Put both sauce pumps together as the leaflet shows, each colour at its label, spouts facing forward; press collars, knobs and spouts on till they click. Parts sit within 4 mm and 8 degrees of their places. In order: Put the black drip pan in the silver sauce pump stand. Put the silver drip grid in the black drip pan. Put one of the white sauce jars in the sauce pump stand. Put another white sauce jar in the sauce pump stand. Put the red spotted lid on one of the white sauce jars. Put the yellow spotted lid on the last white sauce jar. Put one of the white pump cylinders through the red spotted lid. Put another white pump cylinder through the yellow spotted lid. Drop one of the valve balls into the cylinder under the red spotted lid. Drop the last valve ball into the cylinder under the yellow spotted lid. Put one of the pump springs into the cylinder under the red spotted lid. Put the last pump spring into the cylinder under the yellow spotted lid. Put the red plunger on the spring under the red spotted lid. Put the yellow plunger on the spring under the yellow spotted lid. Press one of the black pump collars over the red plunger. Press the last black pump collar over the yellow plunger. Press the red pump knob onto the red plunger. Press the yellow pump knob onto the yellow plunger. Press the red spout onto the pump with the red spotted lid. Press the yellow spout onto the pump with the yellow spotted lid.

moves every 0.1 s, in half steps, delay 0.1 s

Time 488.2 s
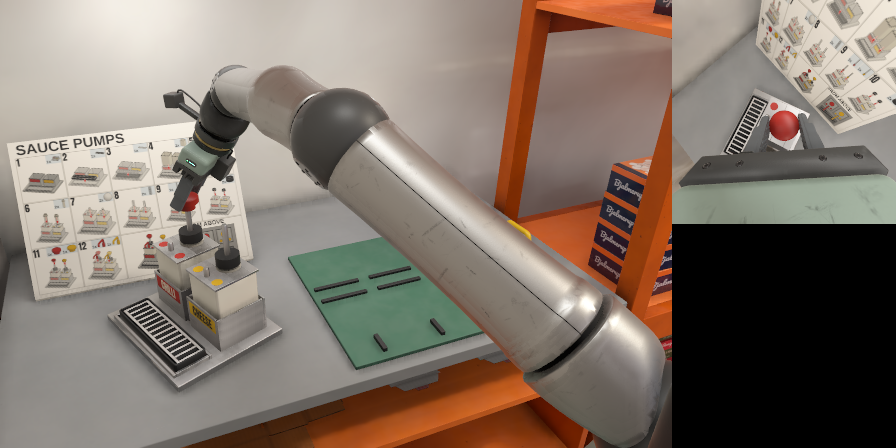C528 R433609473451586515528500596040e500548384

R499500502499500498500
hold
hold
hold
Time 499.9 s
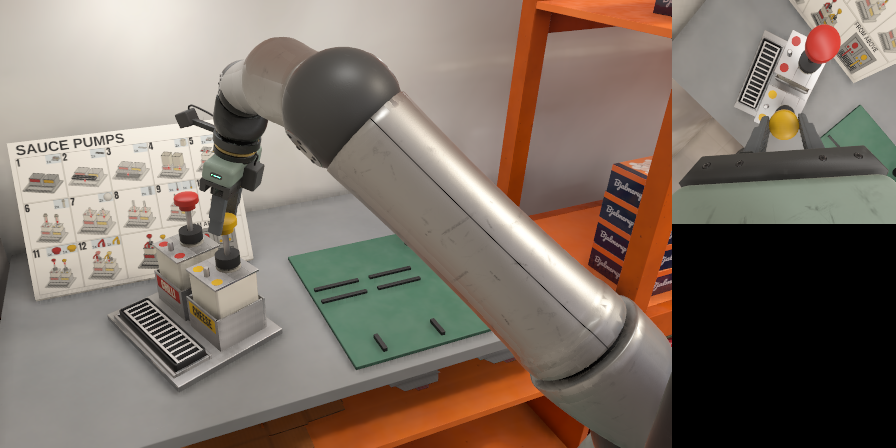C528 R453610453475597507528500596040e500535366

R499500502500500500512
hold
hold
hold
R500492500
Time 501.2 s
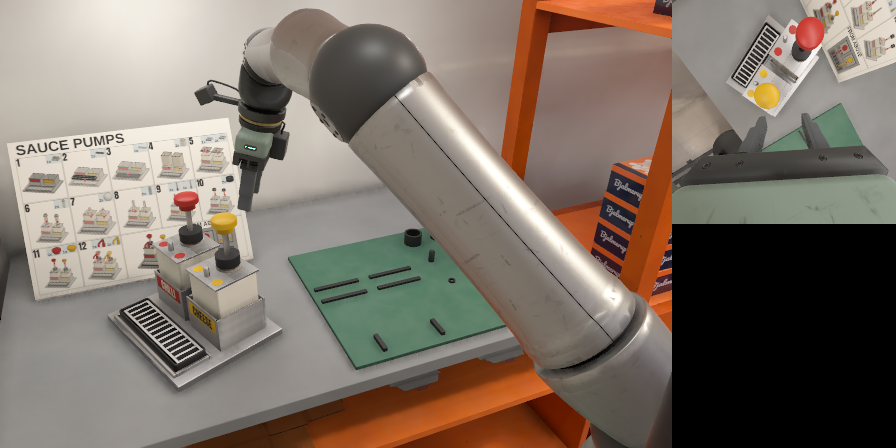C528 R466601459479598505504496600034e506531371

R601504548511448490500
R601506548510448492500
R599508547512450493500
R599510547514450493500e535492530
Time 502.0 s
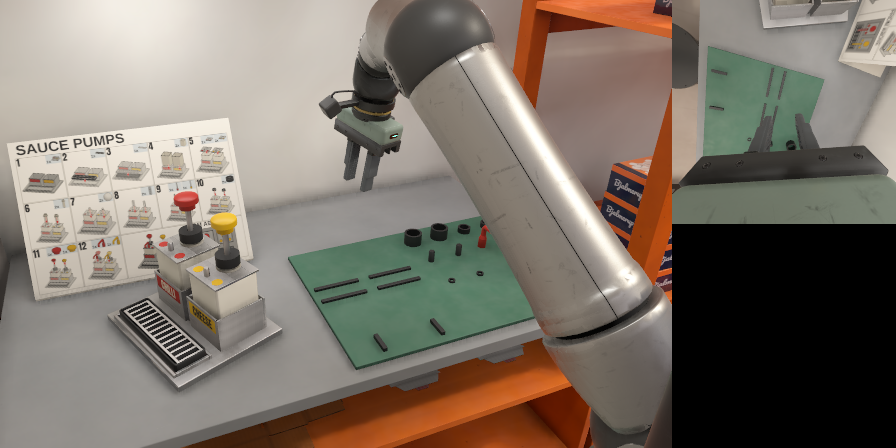C528 R510605480485598510431482570032e524527386

R595520546514452502500
R593522548514452502500
R593524546514454504500
R591530545511454505500e559526551
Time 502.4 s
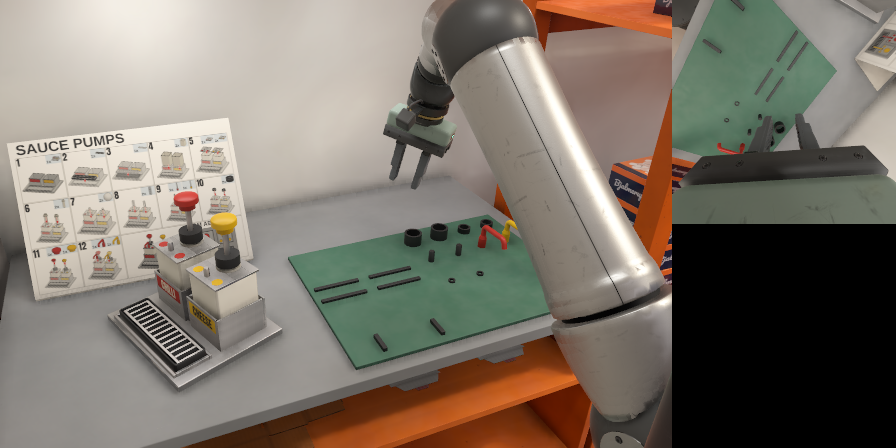C528 R532609491480597513410476538032e537528396

R591532545511454505500
R588536544511456505500
R590540543511458507500
R587546540509462506500
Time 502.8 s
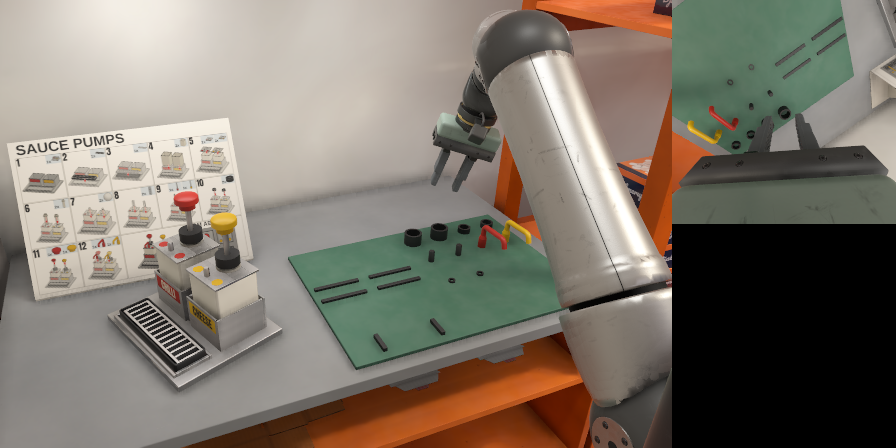C528 R552616501471595513404471502032e551535408

R581554538507464506500
R573560536507470506500
R566568532505478505500
R550562522503484505500
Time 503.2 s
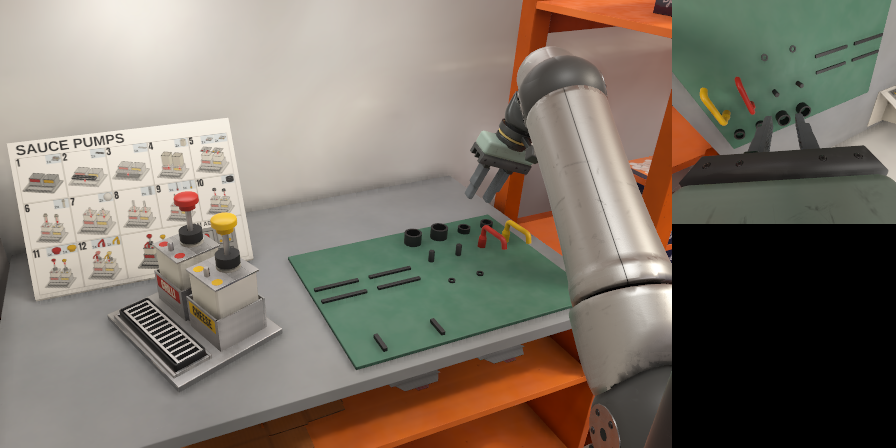C528 R570628509464593509409467475032e568551420

R531548515
R514528508502498501500
hold
hold
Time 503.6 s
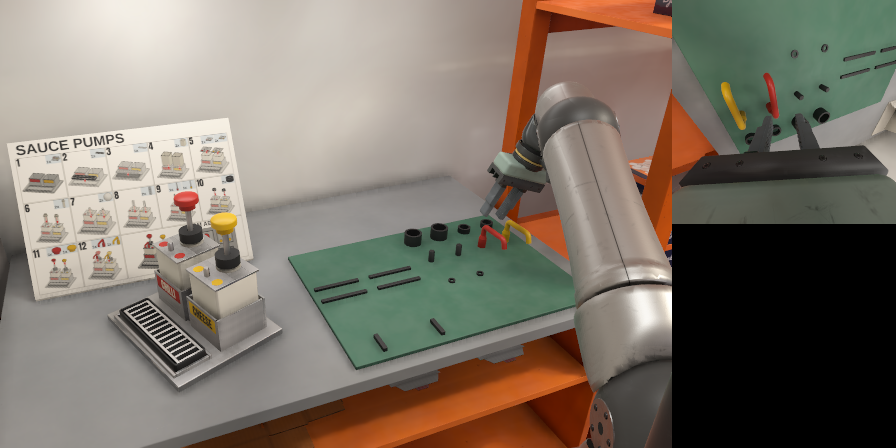C528 R578639513461592507412465467032e576563425

hold
hold
R501510498
R501520498
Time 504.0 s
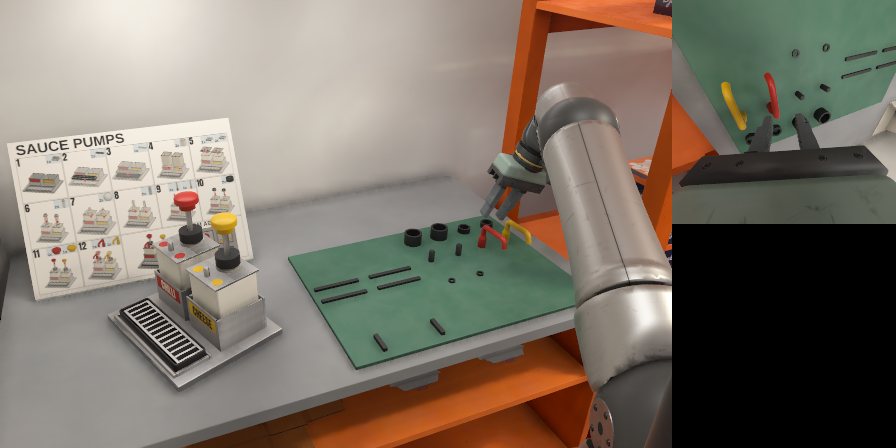C528 R578639513461592507412465467032e576563425

R500530500
R500536500
R500534500e496518507
R500522500e495512505
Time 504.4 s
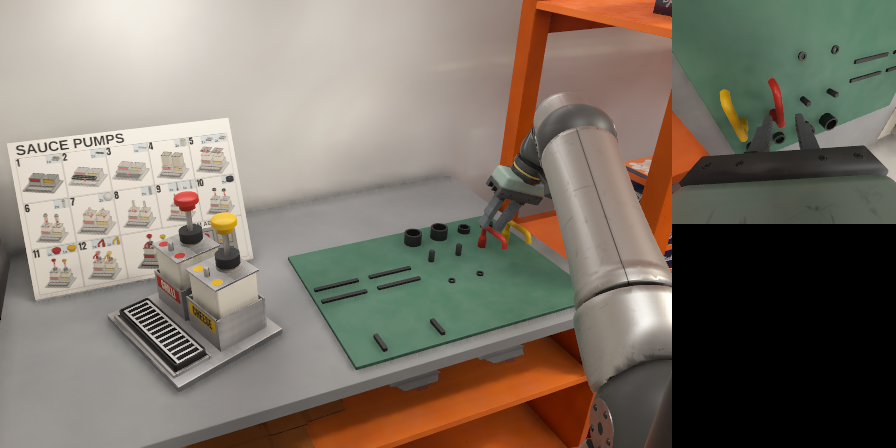C528 R578646513461592507412465467032e576565426

R500512500e498506501
hold
hold
R500498500500500500468
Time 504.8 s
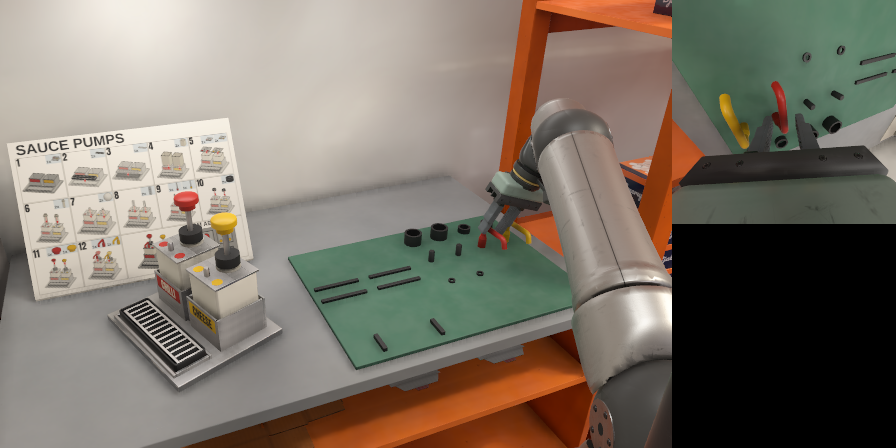C528 R578648513461592507412465467032e575567426

hold
R500500500
hold
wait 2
R500488500
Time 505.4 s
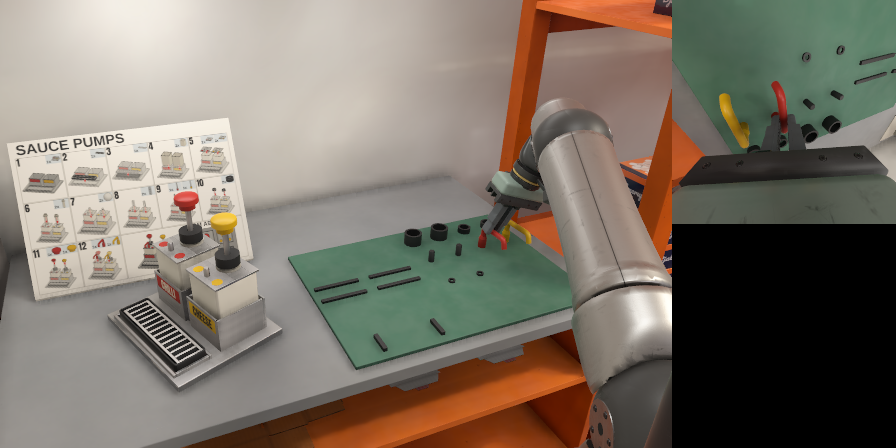C528 R578648513461592507412465467010e575567426

R500474500
R500464500
R496462501
R479466503
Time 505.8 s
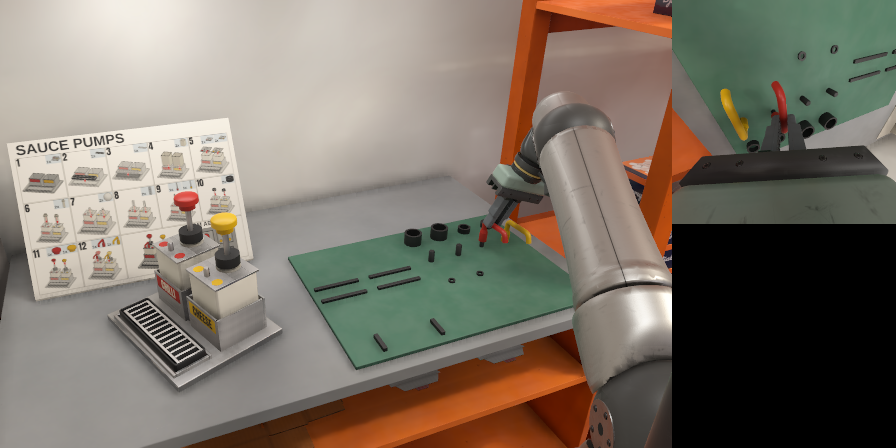C528 R578643513461592507412465467010e575564425

R458470503500504500500
R433466495500510500500
R418460482500514500500
R410460474500514500500
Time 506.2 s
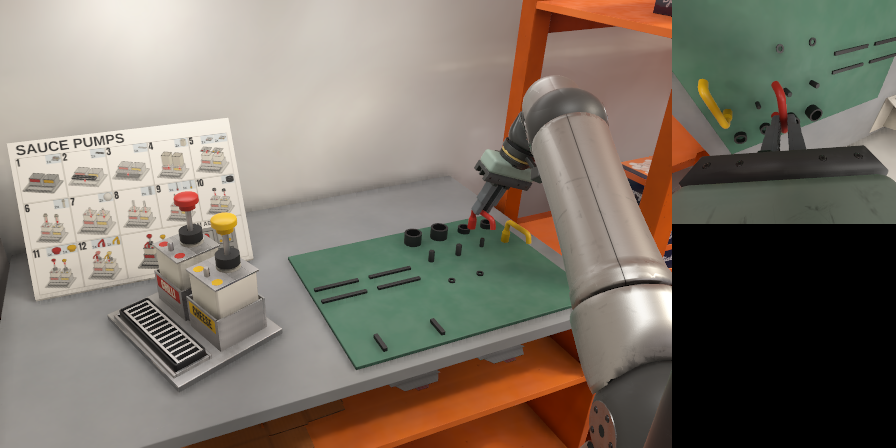C528 R569636513461592509411465470010e569558423

R411462470498516499500e434436462
R412462466498518499500e435440458
R410464464500518500500e440444453
R411464462499518502500e445448450
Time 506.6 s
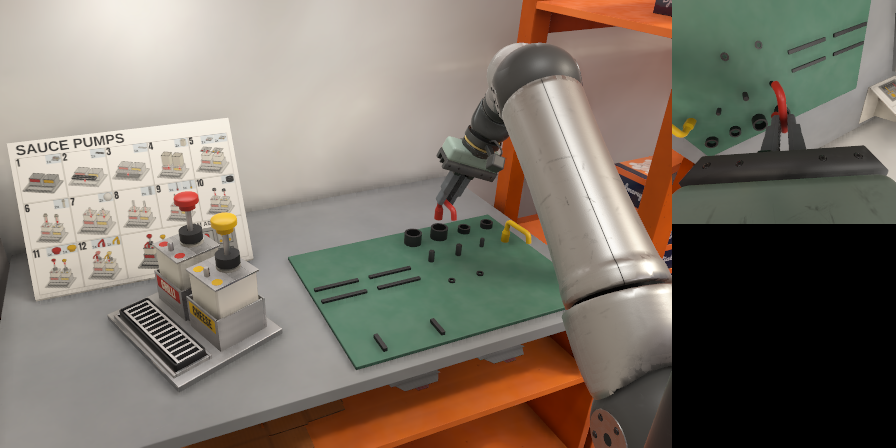C528 R549627506463592513408465482010e555543414

R411464462498520501500
R413466460498520499500
R411468460498518499500
R411468460498518499500
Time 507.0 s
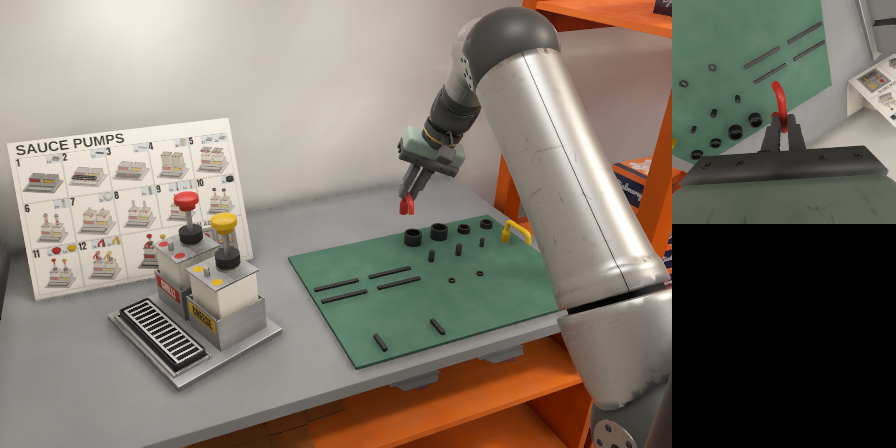C528 R529619497465592519406465497010e543532403

R414470458500520500500
R412470458500520500500
R412470458498520499500
R412474458498520499500e450486447
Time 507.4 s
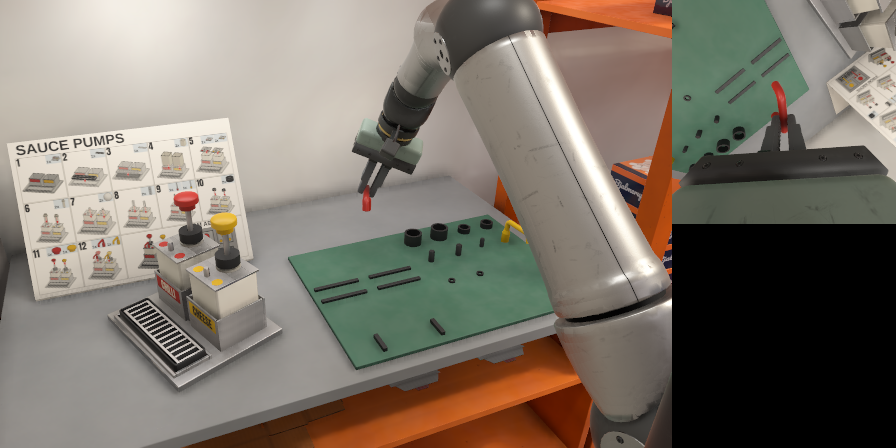C528 R509612488468592523407465511010e534525391

R411474460500522500500
R409474459500522500500
R412476458500520500500
R411476460500520500500
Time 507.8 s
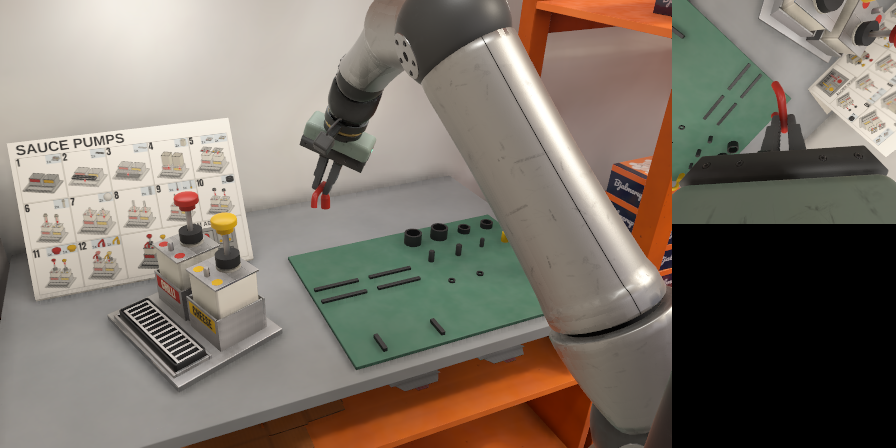C528 R490606479472592527410465527010e523522379

R409478459500522500500
R408482459499522502500
R407484461499522502500
R408486463500522500500e443532464
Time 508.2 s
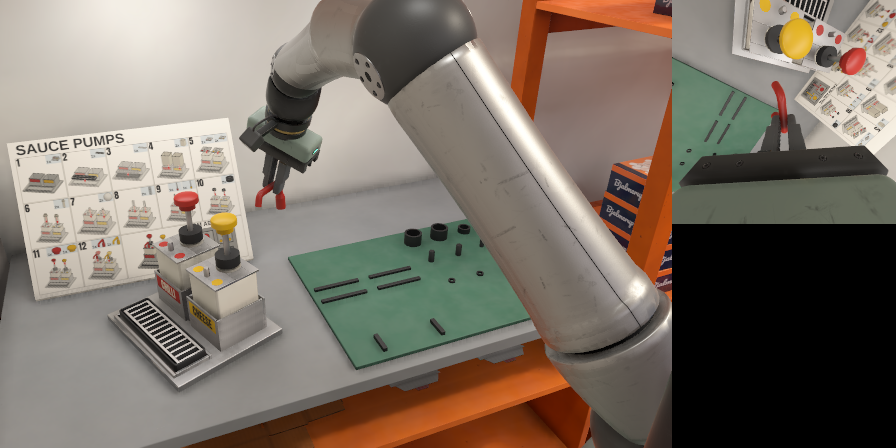C528 R469601469477592532416465541010e514523369

R406488465498522499500
R404492466499524502500
R404500470499524502500
R403510476500522500500
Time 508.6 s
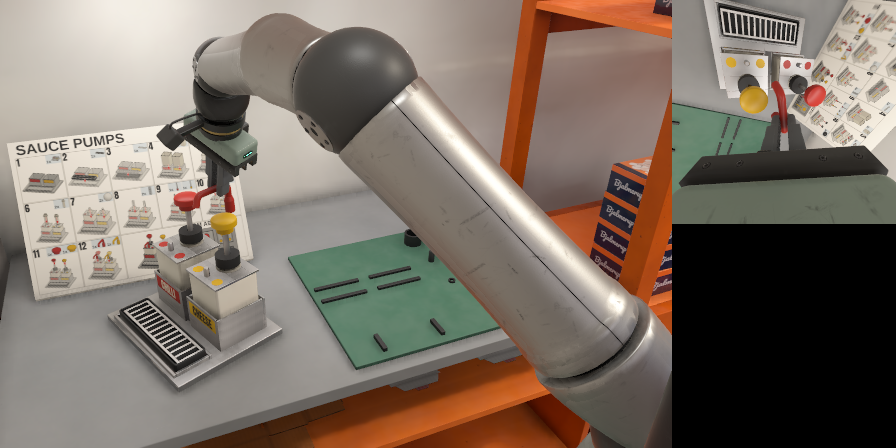C528 R448599461482592535425465556010e502531362

R406522487500520500500
R420538506499518502500
R439548519499512502500
R465544524499506502500
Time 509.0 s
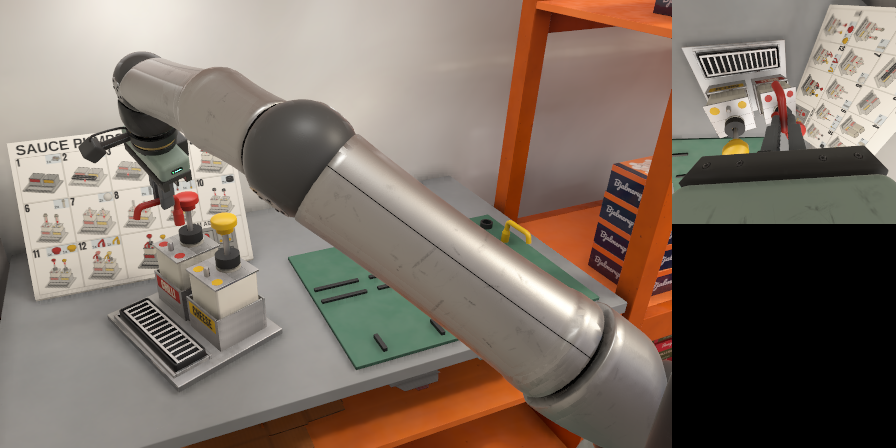C528 R428603458488592537435465567010e491547366

R485530519
R495514511
R497506503500500500500
R500500500
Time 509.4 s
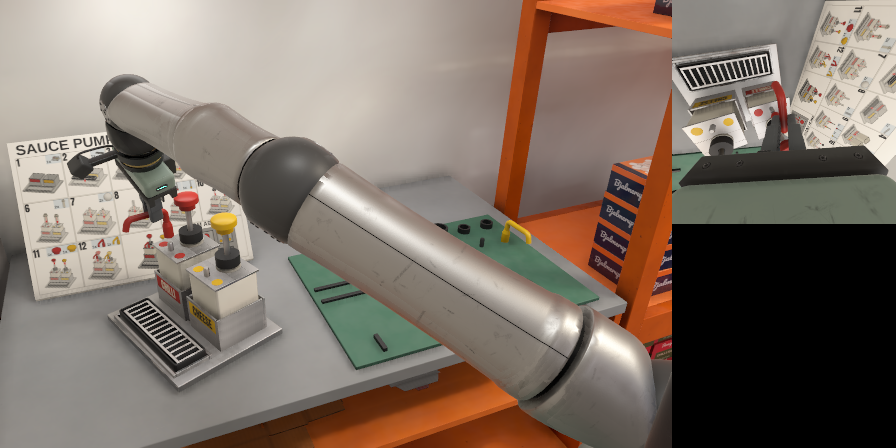C528 R423610462489592537437465569010e489556372

hold
hold
hold
R500506500
R502512499
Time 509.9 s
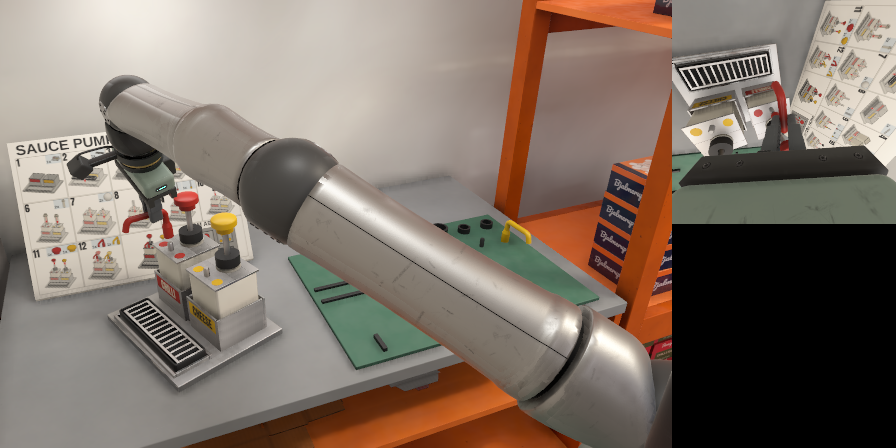C528 R423611462489592537437465569010e489556373

R501514498
R500514500
R500514500
R500512500
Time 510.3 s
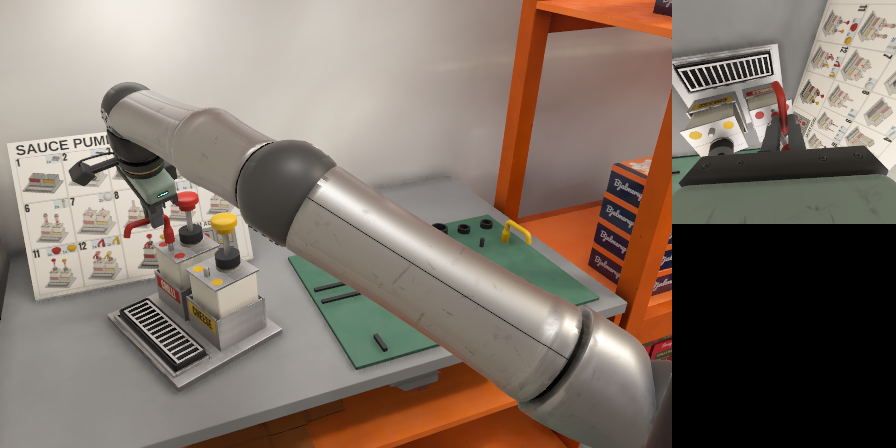C528 R423613462489592537437465569010e488557372

hold
hold
hold
R500506500
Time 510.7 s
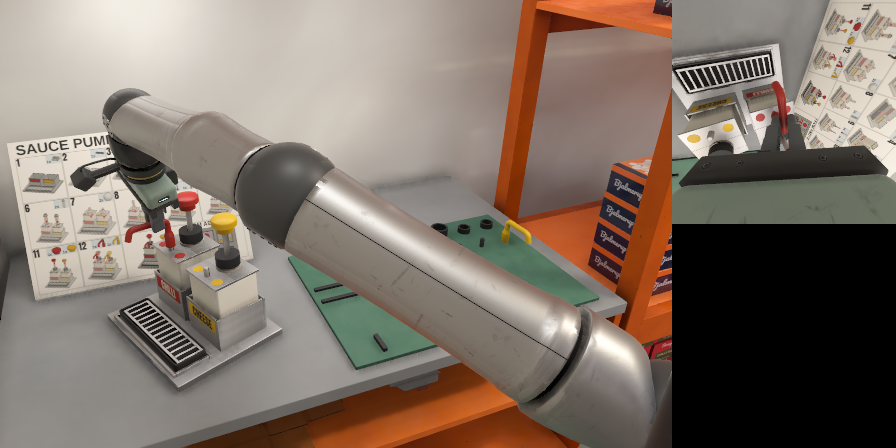C528 R423615462489592537437465569010e488557372

R500514500
R500518500
R500518500
R500520500
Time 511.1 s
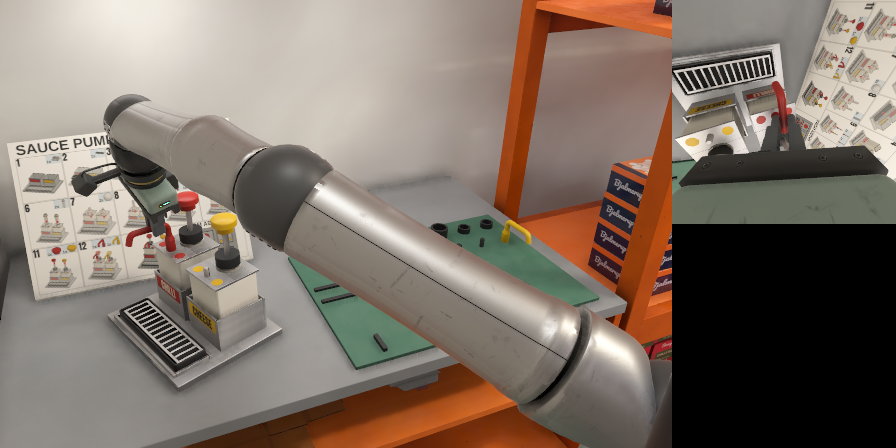C528 R423617462489592537437464569010e488558371

R500526500
hold
hold
R501518502
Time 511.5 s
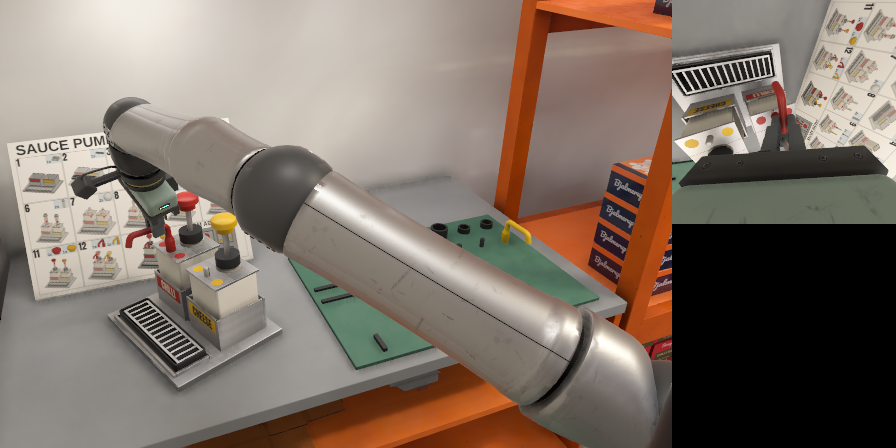C528 R423617462489592538437463569010e487558371

R501510502
R501506502
R500502500
R500502500
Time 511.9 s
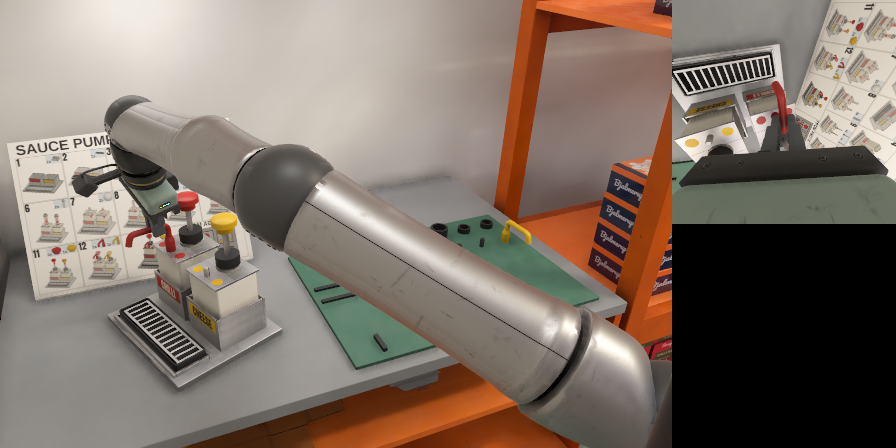C528 R423617462488592537437464569010e488557371

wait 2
R502502501
R504502501
hold
R506502502
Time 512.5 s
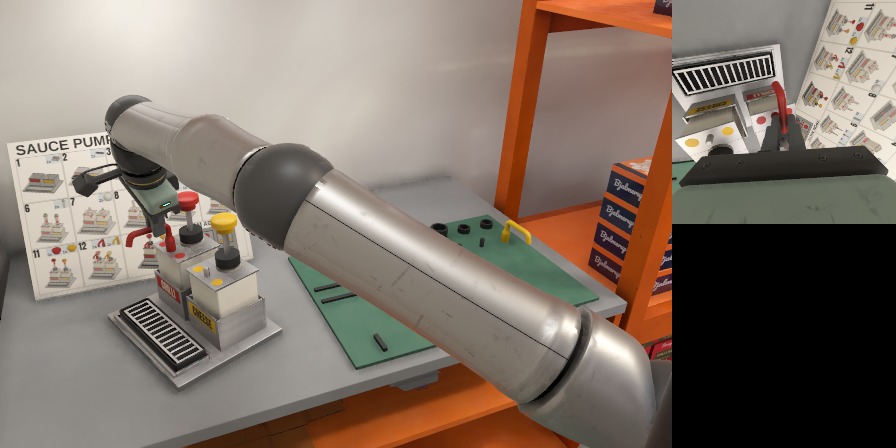C528 R423617462488592537437464569010e488557371

hold
hold
hold
hold
R504502501501502498514
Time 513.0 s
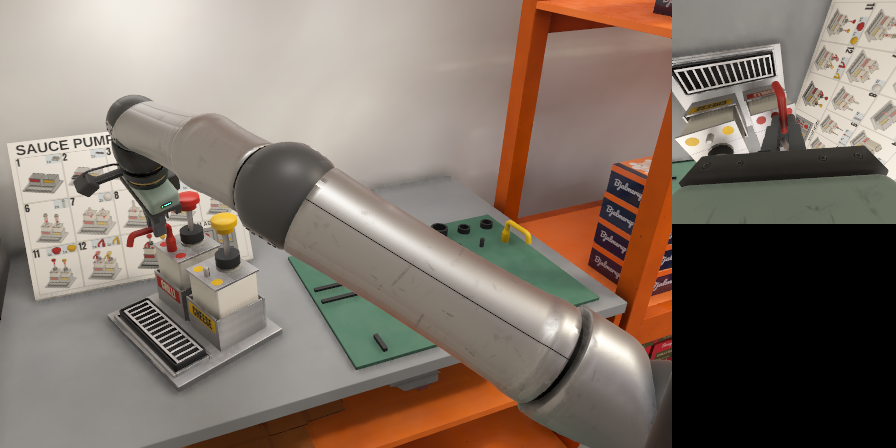C528 R423617462488592537437464569010e488557371

hold
R502500501
R498498499500500500500
R500490500
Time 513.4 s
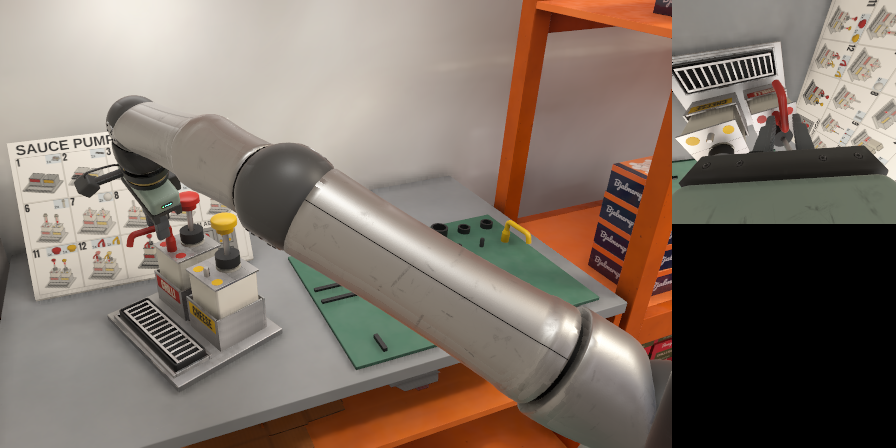C528 R424617462489592537437465569024e488557371

R500478500
R500456500
R500436500
R508436502500498500500
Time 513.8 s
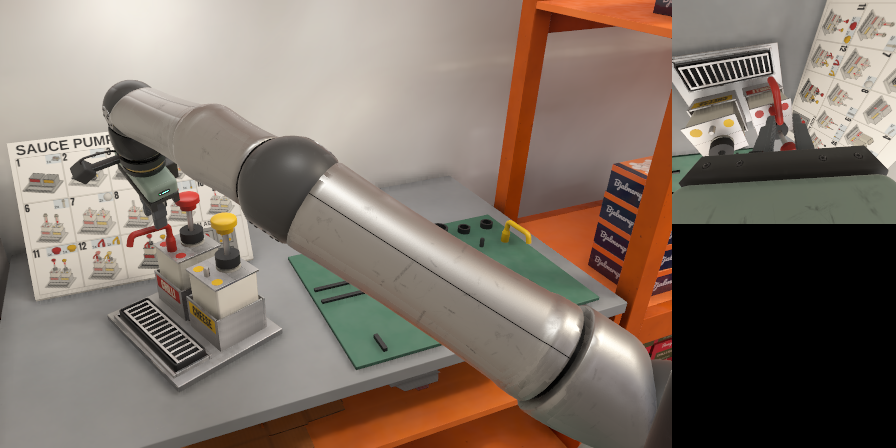C528 R424610462489592537437465569024e489556372

R521456508499496498500e510484503
R541474517499490498508
R567488526497484495500
R593492533498480493500
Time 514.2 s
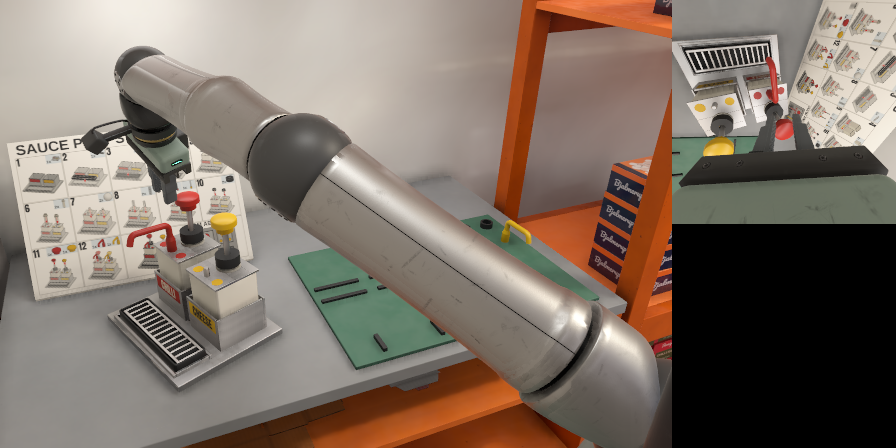C528 R430601465488593536433466566032e492550372

R598496535498478493500
R599500533498478493500
R602502538498478493500
R602504538498478493500
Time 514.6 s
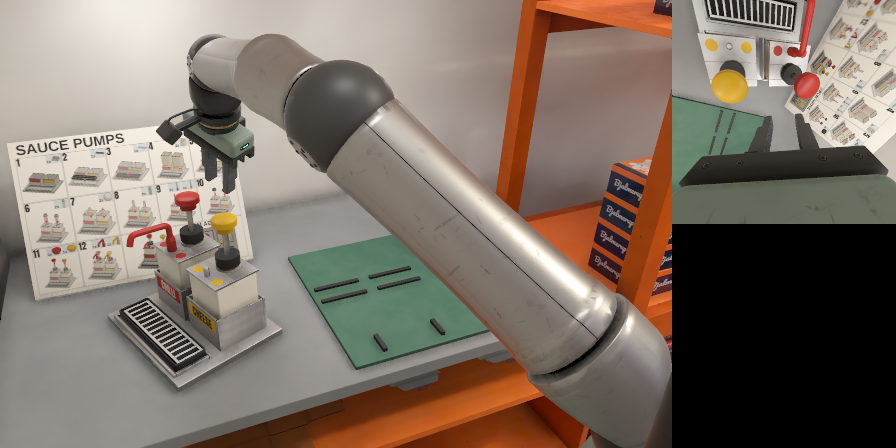C528 R453601473487594532421471554032e500539373

R600504535498480493500e538476520
R600506535498480491500
R600508537500478492500
R602508538500478494500
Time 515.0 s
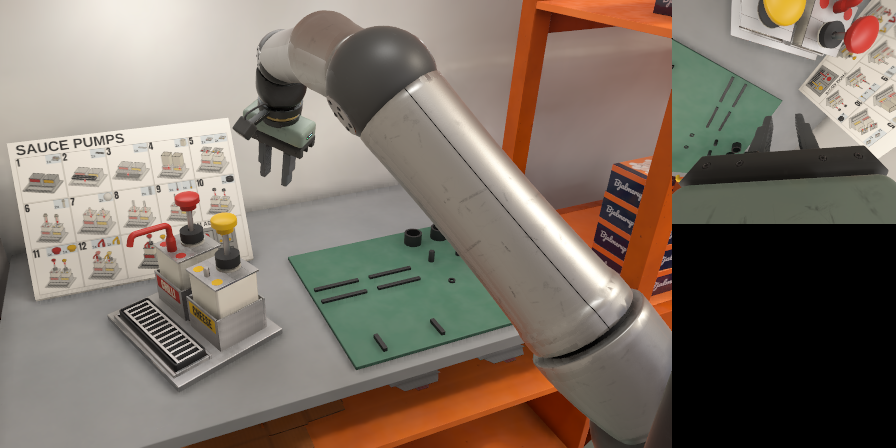C528 R475602481488595529411476540032e509533378

R602508536500478494500
R600512537500478492500
R600512537500480492500
R600514537500480494500e536502535
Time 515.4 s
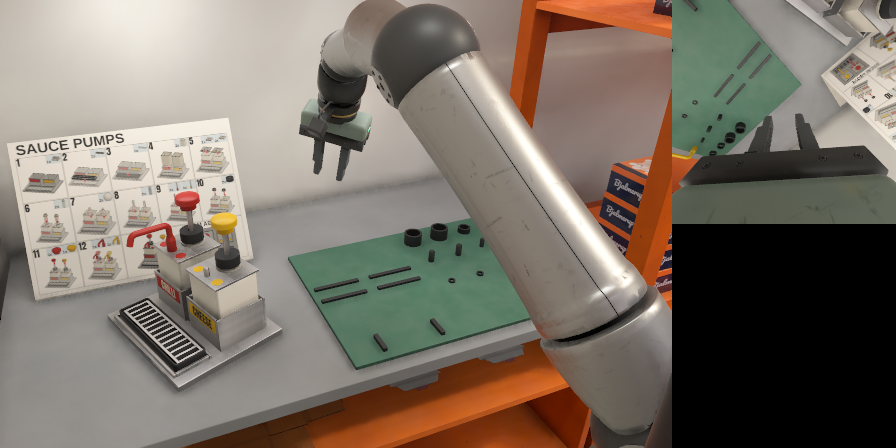C528 R498604489488596527405481524032e520529386

R600514537502478494500
R600516537502478492500
R602516538502480492500
R600520537502480494500
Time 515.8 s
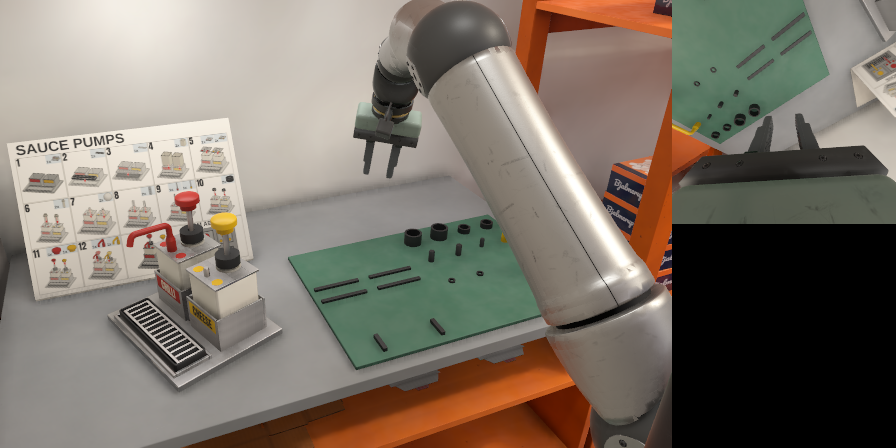C528 R521607498489596526401486508032e529530394

R598522536502480494500
R600522537504480493500
R598524536504480493500
R596526536503480495500
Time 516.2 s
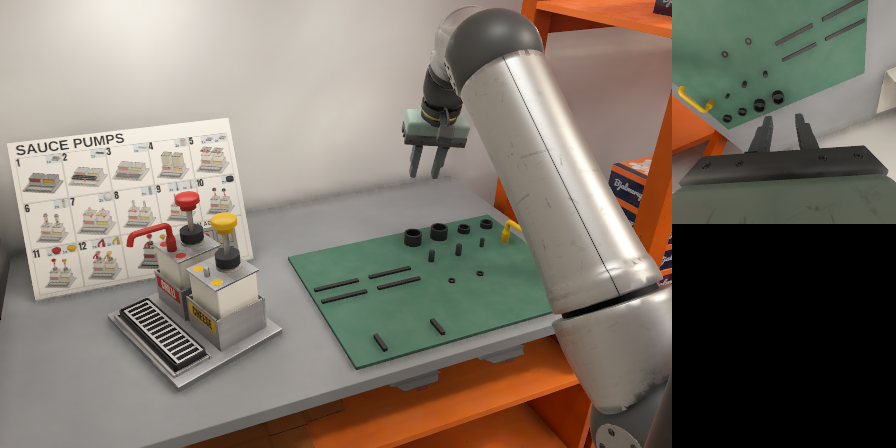C528 R543613506489596526401491491032e540533403

R598530536503482495500e549532542
R596532536503482495500e549536540
R594538535503482495500e554542539
R594542535503482495500
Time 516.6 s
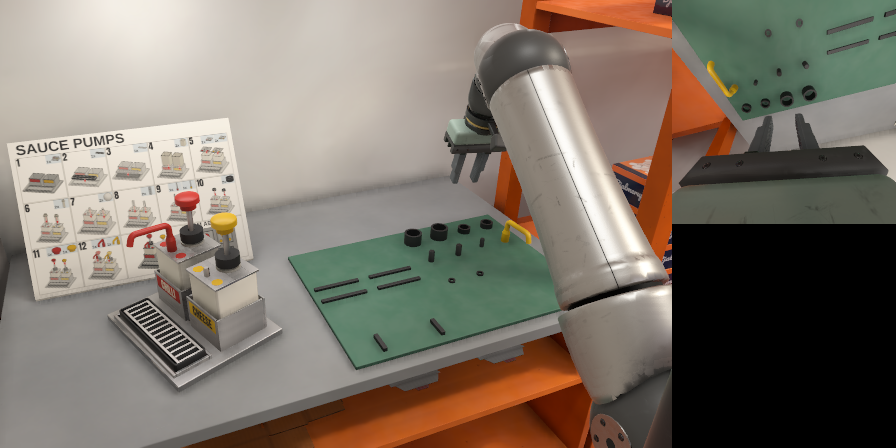C528 R565619514489596526403496477032e552540412

R588548534503484497500
R583556530503486497500
R573564528503490497500
R554558521502494499500
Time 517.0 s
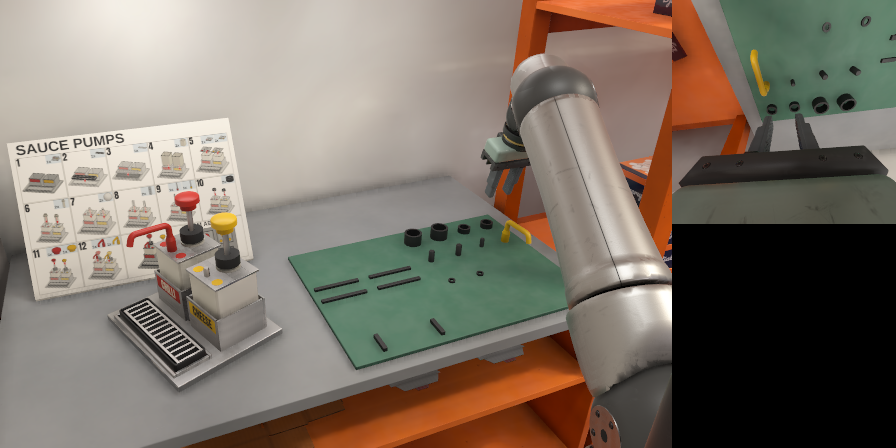C528 R584631521489596526406499465032e565552420

R532544513502496499500
R515524506
R505510503
hold
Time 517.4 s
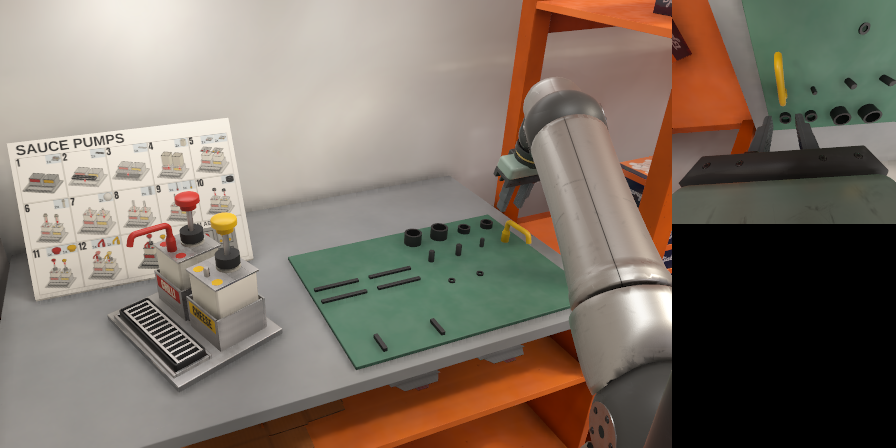C528 R591639524489596527407500463032e571560424

hold
hold
R499506498
R499514498
R499526498499500502500
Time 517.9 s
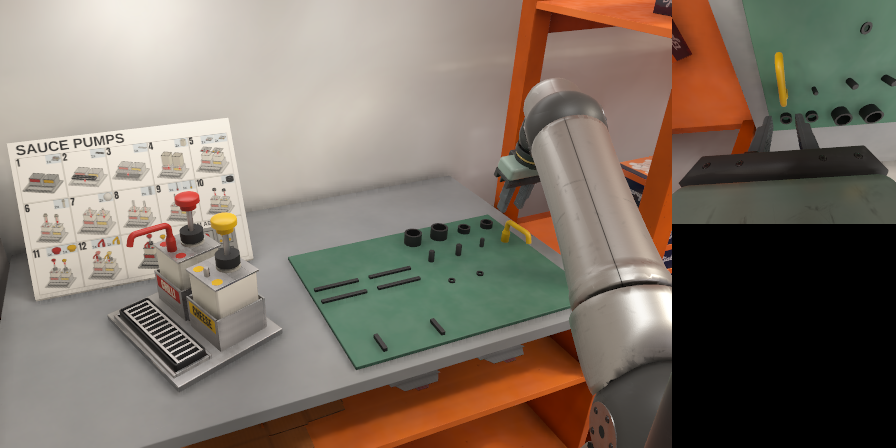C528 R591640524489596527407500463032e571561424

R501534498
R502536499
R500532500
R500526500
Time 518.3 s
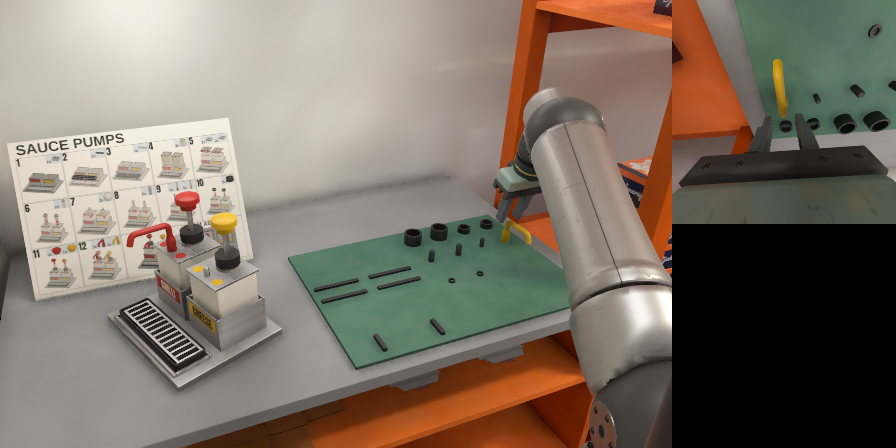C528 R590647524489596527407499463032e572563425

R500518500
hold
hold
R500500500502500501468
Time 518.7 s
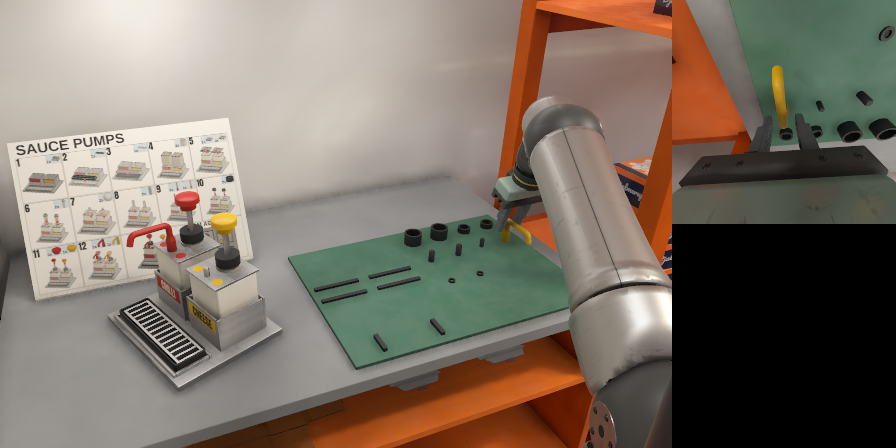C528 R590651524489596527407500463032e572565426

hold
R500498500500500500500
hold
hold
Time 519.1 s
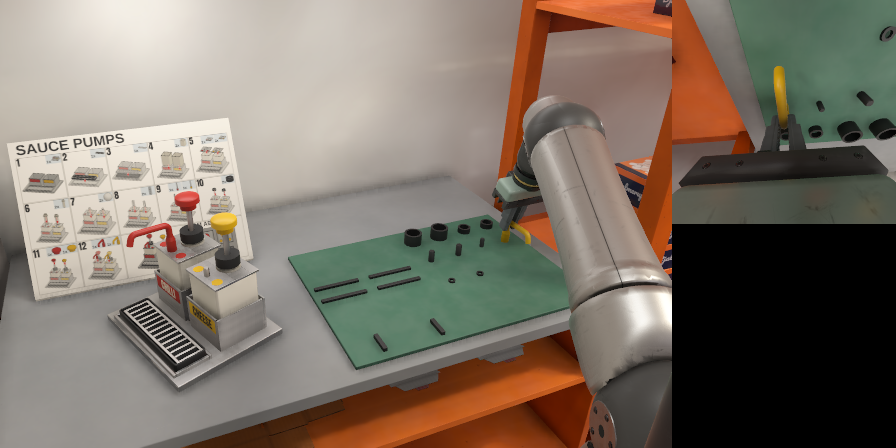C528 R591651523488595528407500463010e572565426

hold
R499488502
R499474502
R498462499
